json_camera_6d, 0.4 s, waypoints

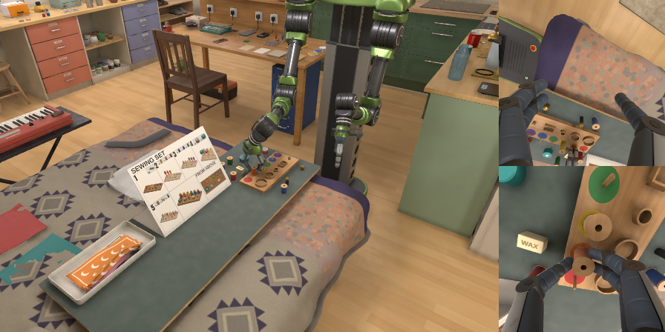R 22 13 1737, 6 84 54, 97 8 -24, 20, tips 0 -19 145, 12 18 146, -12 18 146. L 381 -39 1586, 0 83 56, -25 54 -80, 100, tips 0 59 146, 12 -58 146, -12 -58 146. Base. Camera 1042, -1 -83 -56
{"right": {"position": [0.022, 0.013, 1.737], "rotation": [0.249, -0.533, 0.808, 0.966, 0.081, -0.244], "gripper": 0.020, "thumb": [0.000, -0.019, 0.145], "index": [0.012, 0.018, 0.146], "middle": [-0.012, 0.018, 0.146]}, "left": {"position": [0.381, -0.039, 1.586], "rotation": [0.969, 0.136, -0.208, -0.249, 0.541, -0.803], "gripper": 0.100, "thumb": [0.000, 0.059, 0.146], "index": [0.012, -0.058, 0.146], "middle": [-0.012, -0.058, 0.146]}, "base": [0.000, 0.000, 0.000]}

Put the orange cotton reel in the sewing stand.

{"right": {"position": [0.021, 0.016, 1.739], "rotation": [0.250, -0.533, 0.809, 0.966, 0.081, -0.245], "gripper": 0.006, "thumb": [0.000, -0.020, 0.144], "index": [0.012, 0.017, 0.146], "middle": [-0.012, 0.017, 0.146]}, "left": {"position": [0.381, -0.039, 1.586], "rotation": [0.969, 0.136, -0.208, -0.249, 0.541, -0.803], "gripper": 0.100, "thumb": [0.000, 0.059, 0.146], "index": [0.012, -0.058, 0.147], "middle": [-0.012, -0.058, 0.147]}, "base": [0.000, 0.000, 0.000]}
